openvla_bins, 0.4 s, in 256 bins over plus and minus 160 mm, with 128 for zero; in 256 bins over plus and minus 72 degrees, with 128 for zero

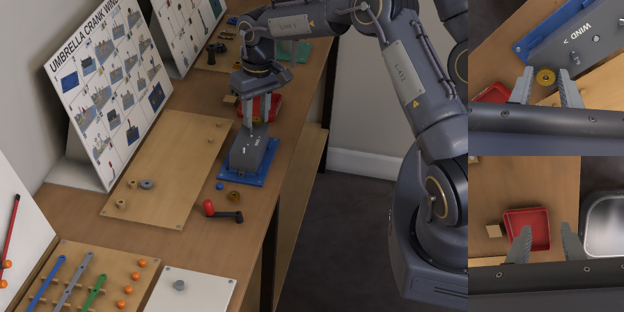R 115 -225 1827, -1 81 59, 97 16 -21, 38. L 48 -82 1699, -1 81 59, -84 32 -45, 32. Base. Camera 1010, 1 -81 -59

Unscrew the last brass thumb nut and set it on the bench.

128 128 128 128 128 128 87 128 128 128 127 200 181 75 128 128 128
